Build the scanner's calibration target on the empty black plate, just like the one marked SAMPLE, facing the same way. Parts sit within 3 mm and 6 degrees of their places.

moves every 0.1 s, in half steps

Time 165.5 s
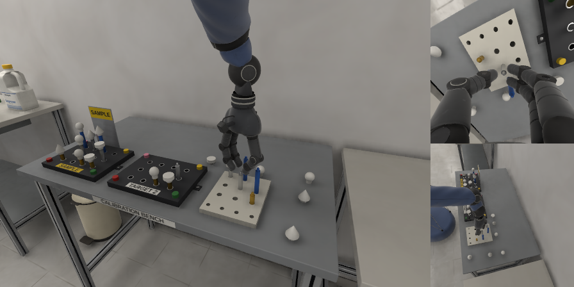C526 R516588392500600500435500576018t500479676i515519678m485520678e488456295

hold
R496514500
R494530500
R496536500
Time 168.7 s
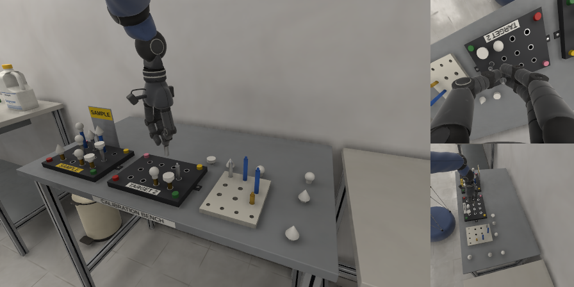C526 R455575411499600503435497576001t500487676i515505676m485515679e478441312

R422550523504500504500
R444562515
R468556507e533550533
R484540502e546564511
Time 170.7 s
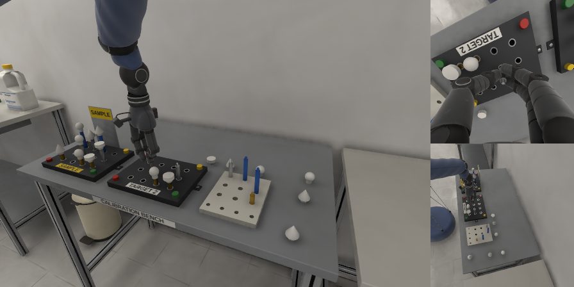C526 R442592416498600505435495576001t500487676i515505676m485515679e483451324

R496506500496500496500
R496508500
R498508500
R498506498
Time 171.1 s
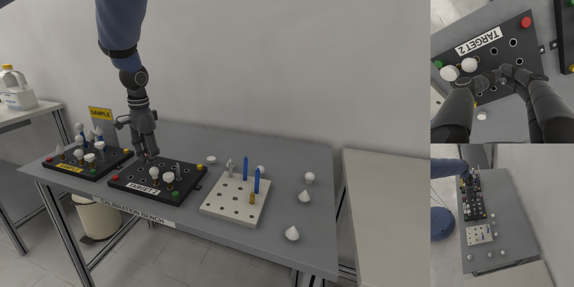C526 R443594416500600503435497576001t500487676i515505676m485515679e482451328

R496504498
R496504500
R498506500
R498506500
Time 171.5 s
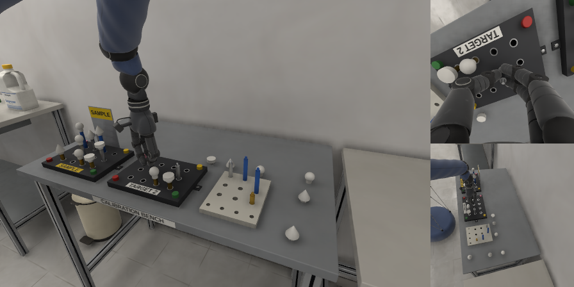C526 R442596416500600503435497576001t500487676i515505676m485515679e483452329

R498506498
R498506498
R496506498
R496502500
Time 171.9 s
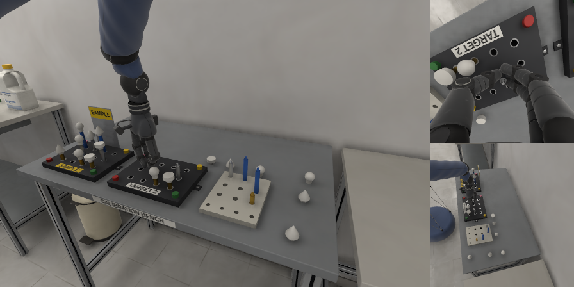C526 R442598416500600504435497576000t500487676i515505676m485515678e483453330

hold
R498498498
hold
hold
hold
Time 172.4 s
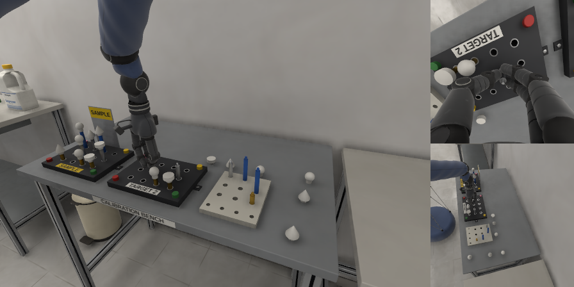C526 R442598416500600504435497576000t500487676i515505676m485515678e483453330

hold
Rt500504498
Rt500502499m500495498
Rt500501500m500501500
Rt500499500i500502500m500502500
Rt500497500i500504500m500503500
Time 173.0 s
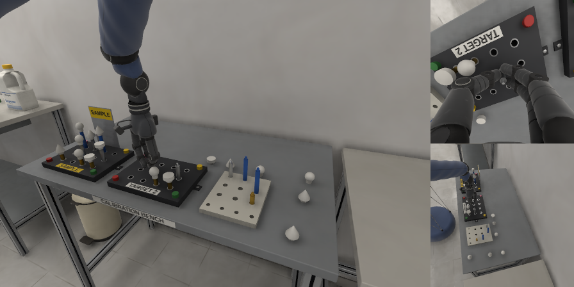C526 R442598416500600504435497576002t500486676i515506676m485516679e483453330

Rt500496500i500505500m500503500
R498496500t500494500i500510501m500505500
Ri500509501m500502499
Ri500508501
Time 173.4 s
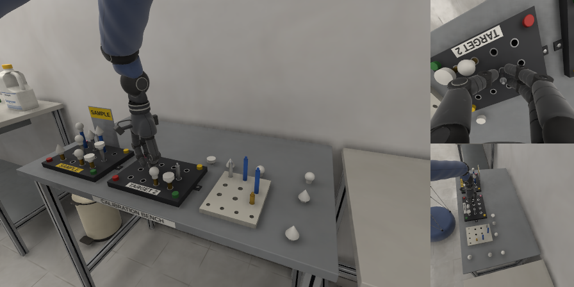C526 R443597416500600503435497576015t500480676i515515677m485520678e483453330

Rm500499500
Ri500503501
R496486500
R496468500
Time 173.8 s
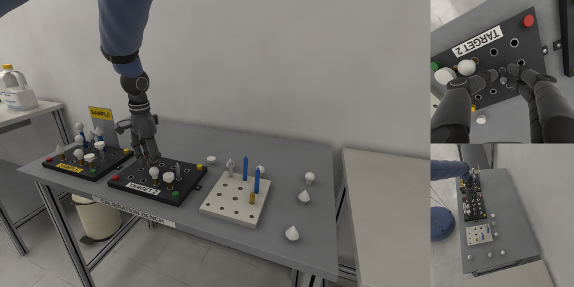C526 R442597416500600503435497576018t500479676i515519678m485520678e483452329

R510448498
R532434497
R560440493
R586458489498500498500
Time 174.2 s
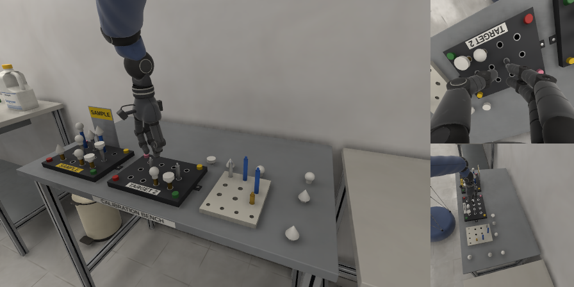C526 R450585415500600504435497576018t500479676i515519678m485520678e482448319

R602476490
R606486490496500498500
R606492490
R608494490
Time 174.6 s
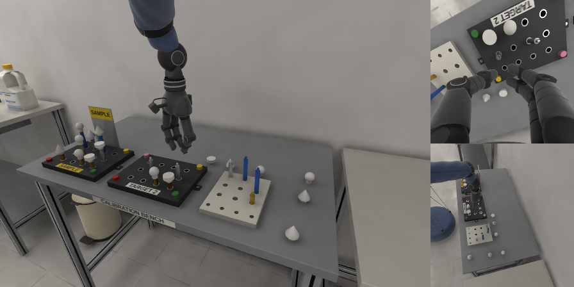C526 R473581413499600502435498576018t500479676i515519678m485520678e484450311

R606498488498500498500e516522482
R606502488
R602508488
R594514490498500496500
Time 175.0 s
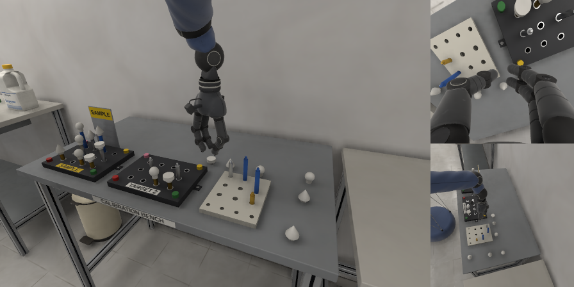C526 R497582410499600501435498576018t500479676i515519678m485519678e487454307

R574518491
R546522495
R522520496
R506512498
